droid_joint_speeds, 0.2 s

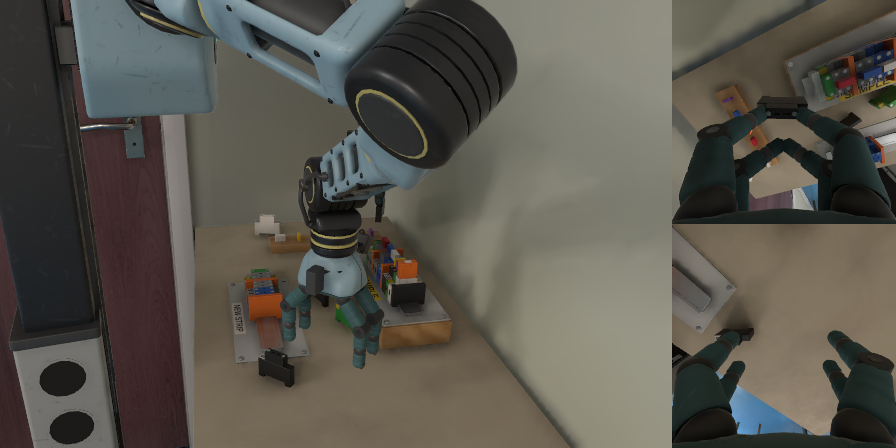R joints 69 63 -125 134 -139 62 -41, 234 -212 97, -1 0 -100, 62 -79 0, 92, tips 19 -54 131, 19 54 131, -19 53 131, -19 -54 131. L joints 84 37 -111 100 -101 66 -55, 444 140 160, 1 1 -100, -52 -85 -1, 26, tips 19 19 130, 19 -24 131, -19 -5 126, -19 5 126. Torso joints 857. Base. Camera -5 -832 542, 34 86 -39, 94 -35 3

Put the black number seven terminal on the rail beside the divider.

[0.00, 0.00, 0.00, 0.00, 0.00, 0.00, 0.00, 0.18, 0.000, 0.000, 0.000, 0.000, 0.000, 0.000, 0.000, 0.000, 0.000, 0.000, 0.000, 0.000, -0.16, -0.15, 0.07, 0.52, -0.35, 0.18, 2.35, 0.90, 0.000, 0.000, 0.000, 0.000, 0.000, 0.000, 0.000, 0.000, 0.000, 0.000, 0.000, 0.000, 0.000, 0.000, 0.000, 0.00]
